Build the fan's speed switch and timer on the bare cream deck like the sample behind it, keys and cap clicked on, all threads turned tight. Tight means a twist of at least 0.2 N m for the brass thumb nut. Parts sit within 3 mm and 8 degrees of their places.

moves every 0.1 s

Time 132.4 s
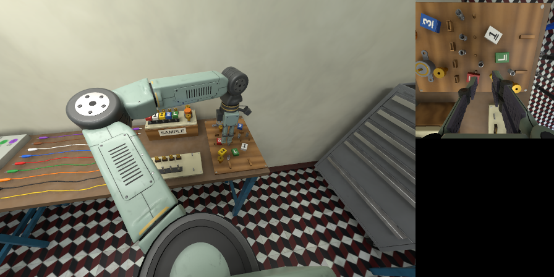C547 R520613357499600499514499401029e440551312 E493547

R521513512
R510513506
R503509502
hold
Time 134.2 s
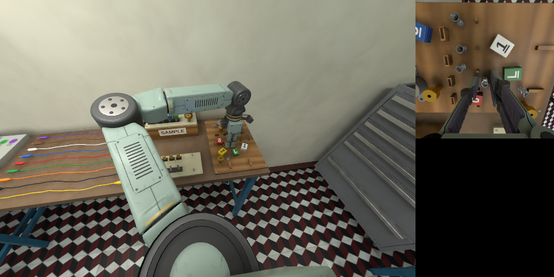C547 R524625359500600500514500401023e444557318 E493547

hold
hold
hold
hold
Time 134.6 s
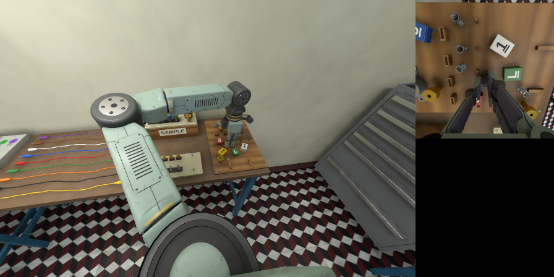C547 R524625359500600500514500401011e444557318 E493547

hold
R500500500500500500495
hold
hold
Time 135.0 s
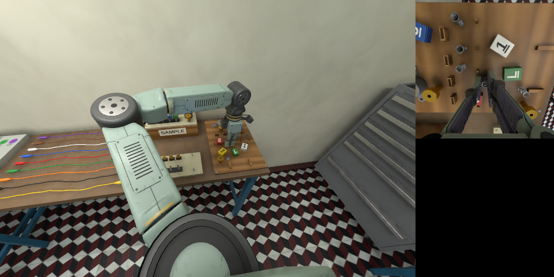C547 R524625359500600500514500401011e444557318 E493547

hold
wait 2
R500493500
R499484500
R497474499
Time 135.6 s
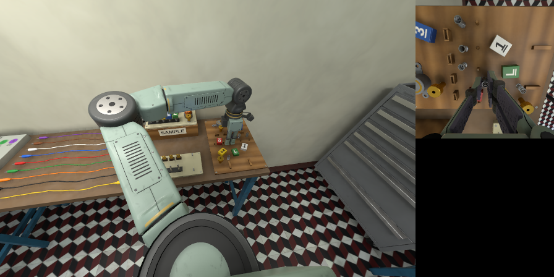C547 R524621359500600500514500401010e444555317 E493547

R493468497
R483471492
R472479487
R458490481
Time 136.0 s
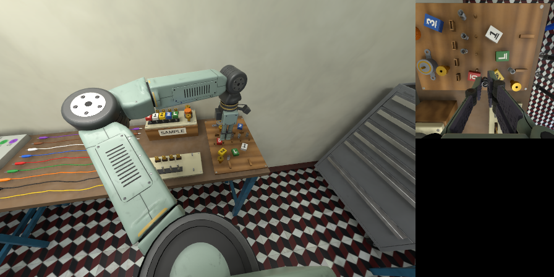C547 R516610355500600500514500401010e439550311 E493547

R448497477
R440500473
R436500471
R435500470
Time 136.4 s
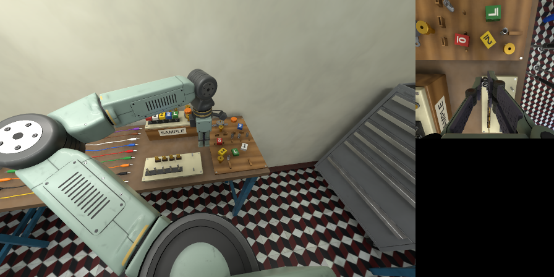C547 R491610344500600501514501401010e422552291 E493547

R434501469
R434501470
R435501470
R436501471
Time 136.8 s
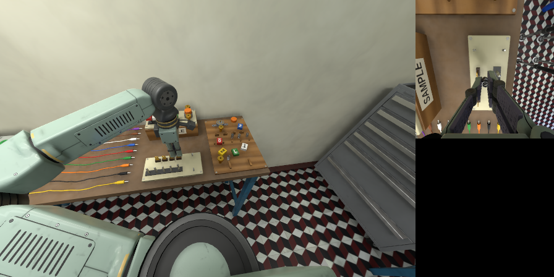C547 R464610332501600501514500401010e410557263 E493547

R437500472
R445500475
R453501479
R468502486
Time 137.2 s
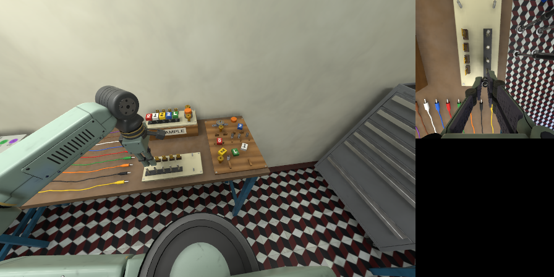C547 R443610322501600500514500401010e407562241 E493547

R480504491
R490508496
R496510499
R499508500
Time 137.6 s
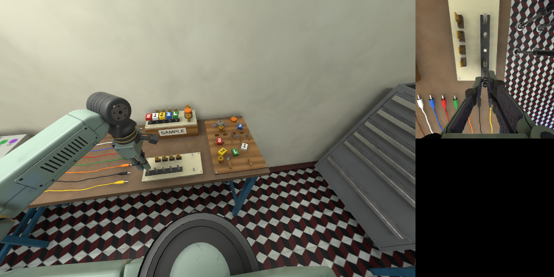C547 R439613321500600500514500401010e407565237 E493547

hold
hold
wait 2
R500501500
R500503500
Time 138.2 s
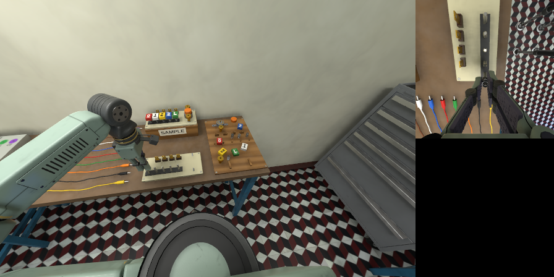C547 R439614321500600500514500401010e407565237 E493547

R501509500
R500514500
R500518500
R500518500
